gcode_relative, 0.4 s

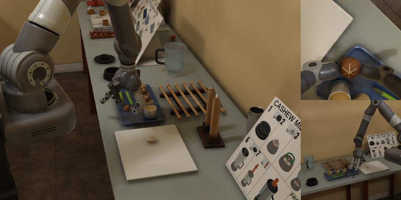R 451 198 890, -2 3 -100, -34 94 4, 29, tips 0 -29 158, 30 112 167, 0 23 160, -30 109 169. Base. Camera -104 -1016 1672, 42 77 -49, 88 -48 0

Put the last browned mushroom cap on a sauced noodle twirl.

G91 G1 X56.2 Y76.7 Z0.4 A0.0 B0.0 C0.0 S14.4
M100 (index) 0.0 0.6 -1.0
M100 (ring) 0.0 1.9 -1.1
